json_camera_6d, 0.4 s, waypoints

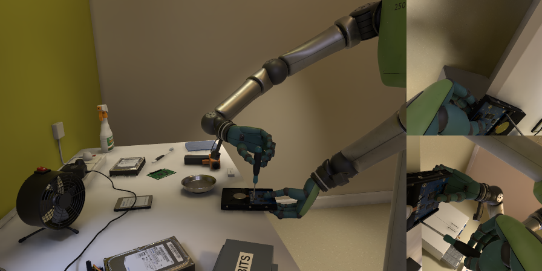R 140 66 714, 4 42 -91, 99 8 8, 12, tips 14 30 126, 21 58 124, 4 57 123, -12 66 122, -27 70 109. L 181 184 770, -95 3 31, -5 -100 -6, 10, tips 16 -30 126, 22 -57 124, 5 -54 121, -12 -53 120, -28 -62 109. Camera 373, -4 -97 -24
{"right": {"position": [0.140, 0.066, 0.714], "rotation": [-0.105, 0.903, 0.416, 0.993, 0.077, 0.084], "gripper": 0.012, "thumb": [0.014, 0.030, 0.126], "index": [0.021, 0.058, 0.124], "middle": [0.004, 0.057, 0.123], "ring": [-0.012, 0.066, 0.122], "little": [-0.027, 0.070, 0.109]}, "left": {"position": [0.181, 0.184, 0.770], "rotation": [-0.304, 0.068, -0.950, -0.047, -0.997, -0.056], "gripper": 0.010, "thumb": [0.016, -0.030, 0.126], "index": [0.022, -0.057, 0.124], "middle": [0.005, -0.054, 0.121], "ring": [-0.012, -0.053, 0.120], "little": [-0.028, -0.062, 0.109]}}

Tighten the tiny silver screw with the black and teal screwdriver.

{"right": {"position": [0.143, 0.066, 0.709], "rotation": [-0.171, 0.890, 0.423, 0.956, 0.046, 0.289], "gripper": 0.000, "thumb": [0.017, 0.059, 0.115], "index": [0.020, 0.046, 0.120], "middle": [0.005, 0.047, 0.118], "ring": [-0.012, 0.065, 0.122], "little": [-0.027, 0.070, 0.109]}, "left": {"position": [0.182, 0.185, 0.770], "rotation": [-0.301, 0.066, -0.951, -0.050, -0.997, -0.053], "gripper": 0.000, "thumb": [0.015, -0.052, 0.119], "index": [0.021, -0.047, 0.120], "middle": [0.005, -0.050, 0.120], "ring": [-0.012, -0.053, 0.120], "little": [-0.027, -0.063, 0.109]}}
